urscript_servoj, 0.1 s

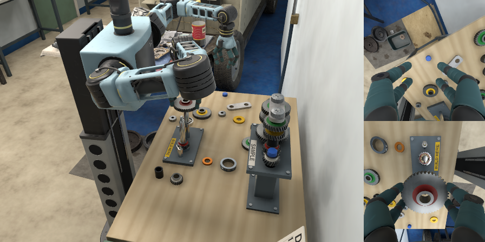R joints 106 15 -95 129 -78 80 115, 243 2 184, 1 0 -100, -100 5 -1, 77, tips 20 -45 131, 19 48 132, -19 48 132, -19 -46 131. L joints 121 93 -120 123 -90 92 -3, 358 377 166, 0 0 -100, 84 -55 0, 48, tips 19 32 131, 19 -32 131, -19 -32 131, -19 32 131. Torso joints 730. Base. Camera 443 -957 828, -18 78 -60, 98 19 -5
servoj([1.8551, 0.2658, -1.6610, 2.2486, -1.3625, 1.3963, 2.0016]) # right
rq_move(78) # right
set_thumb([0.020, -0.045, 0.131]) # right
set_index([0.019, 0.048, 0.132]) # right
set_middle([-0.019, 0.048, 0.132]) # right
set_ring([-0.019, -0.046, 0.131]) # right
servoj([2.1135, 1.6224, -2.0869, 2.1459, -1.5749, 1.6084, -0.0475]) # left
rq_move(145) # left
set_thumb([0.019, 0.032, 0.131]) # left
set_index([0.019, -0.032, 0.131]) # left
set_middle([-0.019, -0.032, 0.131]) # left
set_ring([-0.019, 0.032, 0.131]) # left
set_torso([0.730])
set_base([0.000, 0.000, 0.0000])

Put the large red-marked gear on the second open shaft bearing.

servoj([1.8244, 0.2539, -1.7155, 2.2526, -1.4263, 1.3612, 2.0154]) # right
rq_move(112) # right
set_thumb([0.019, -0.011, 0.125]) # right
set_index([0.020, -0.005, 0.118]) # right
set_middle([-0.018, -0.005, 0.118]) # right
set_ring([-0.018, 0.004, 0.117]) # right
servoj([2.1133, 1.6233, -2.0870, 2.1468, -1.5755, 1.6082, -0.0474]) # left
rq_move(143) # left
set_thumb([0.019, 0.033, 0.131]) # left
set_index([0.019, -0.033, 0.131]) # left
set_middle([-0.019, -0.033, 0.131]) # left
set_ring([-0.019, 0.033, 0.131]) # left
